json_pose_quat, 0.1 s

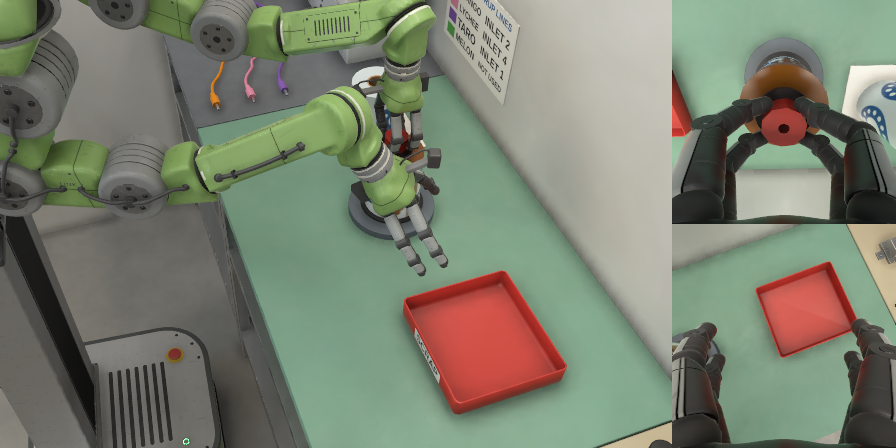R 607 -331 237, 53 -13 -84, -25 -97 0, 126, tips 18 -74 147, 18 74 147, -18 74 147, -18 -74 147. L 642 -67 184, 0 0 -100, -5 100 0, 19, tips 19 17 144, 18 -18 145, -18 -19 145, -18 20 145. Base. Camera 271 -1090 1128, 17 66 -73, 97 -24 0
{"right": {"position": [0.607, -0.331, 0.237], "rotation": [0.035, 0.951, -0.119, 0.285], "gripper": 0.126, "thumb": [0.018, -0.074, 0.147], "index": [0.018, 0.074, 0.147], "middle": [-0.018, 0.074, 0.147], "ring": [-0.018, -0.074, 0.147]}, "left": {"position": [0.642, -0.067, 0.184], "rotation": [0.001, 0.023, -1.000, 0.000], "gripper": 0.019, "thumb": [0.019, 0.017, 0.144], "index": [0.018, -0.018, 0.145], "middle": [-0.018, -0.019, 0.145], "ring": [-0.018, 0.020, 0.145]}, "base": [0.000, 0.000, 0.000]}

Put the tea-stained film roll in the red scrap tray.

{"left": {"position": [0.643, -0.068, 0.188], "rotation": [0.002, 0.268, -0.963, -0.001], "gripper": 0.005, "thumb": [0.018, -0.001, 0.136], "index": [0.018, 0.012, 0.129], "middle": [-0.018, 0.012, 0.129], "ring": [-0.018, -0.012, 0.128]}}
